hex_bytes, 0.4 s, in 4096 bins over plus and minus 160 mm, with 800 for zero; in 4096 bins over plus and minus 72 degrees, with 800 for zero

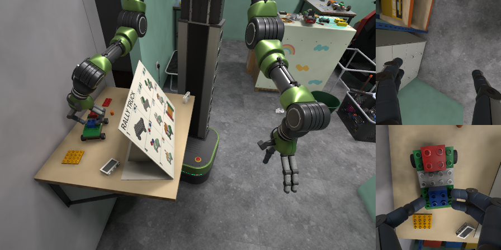R -386 595 624, 5 100 1, 99 -5 15, 42, tips 0 -30 129, 12 29 130, -12 29 130. L 315 556 371, 5 94 -34, -13 34 93, 126, tips 0 75 145, 12 -74 147, -12 -74 147. Base. Camera 662, 3 69 73, 100 -4 0

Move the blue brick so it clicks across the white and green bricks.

80180185F800800800AC3800800800800800800800800800800800800800800800000800800800800800800800800800800800800
